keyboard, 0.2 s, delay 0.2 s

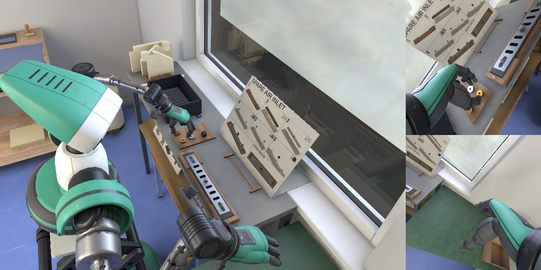R 84 648 332, 0 100 0, 92 0 39, 96, tips 15 -12 123, 21 106 124, 4 106 125, -13 107 122, -28 104 102. L -88 908 1026, 1 100 1, -100 1 4, 35, tips 16 -21 124, 24 -72 125, 6 -71 125, -10 -41 66, -21 -40 59. Base. Camera 981, 0 67 75, 100 0 0

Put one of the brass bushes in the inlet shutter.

L> a1
